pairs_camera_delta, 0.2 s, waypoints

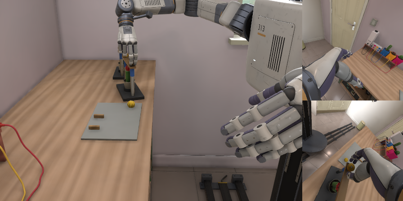R -79 -168 1176, 0 91 42, 16 41 -90, 36, tips 15 21 124, 24 72 125, 7 72 125, -10 40 66, -22 39 59. L 135 20 406, -66 38 65, 54 -36 76, 96, tips 15 12 123, 21 -106 124, 4 -106 125, -13 -107 122, -28 -104 102. Base. Camera 513, 0 -91 -42

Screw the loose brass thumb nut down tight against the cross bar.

R: position x=-1 y=+1 z=+0 rotation rx=+0.0 ry=+0.5 rz=+0.3 grip=-7 thumb thumb_x=+0 thumb_y=+5 thumb_z=+0 index index_x=+0 index_y=-5 index_z=+0 middle middle_x=+0 middle_y=-4 middle_z=+0 little little_x=+0 little_y=+0 little_z=-1 | L: position x=+0 y=+0 z=+0 | base forward=+0 left=+0 turn_left=+0.0
